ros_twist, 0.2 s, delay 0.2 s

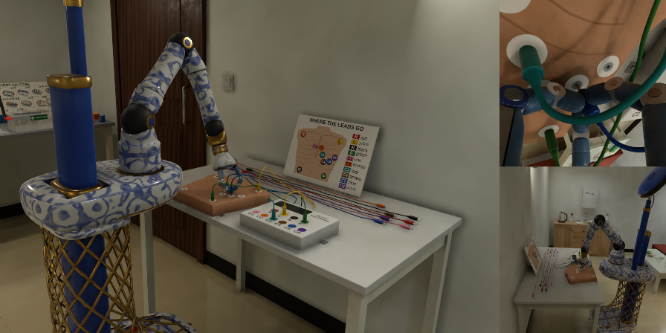R 364 -133 64, -5 -44 -90, -13 -89 44, 6, tips 0 -7 128, 12 5 133, -13 5 132. Base. Camera -713 -1258 614, 69 66 -28, 70 -72 3

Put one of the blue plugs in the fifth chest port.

twist: {linear: {x: 0.000, y: 0.003, z: -0.011}, angular: {x: 0.00, y: 0.00, z: 0.00}}
gripper: {position: 0.000}
thumb: {thumb_x: 0.000, thumb_y: 0.000, thumb_z: 0.000}
index: {index_x: 0.000, index_y: 0.000, index_z: 0.000}
middle: {middle_x: 0.000, middle_y: 0.000, middle_z: 0.000}
cmd_vel: {linear: {x: 0.000, y: 0.000}, angular: {z: 0.00}}
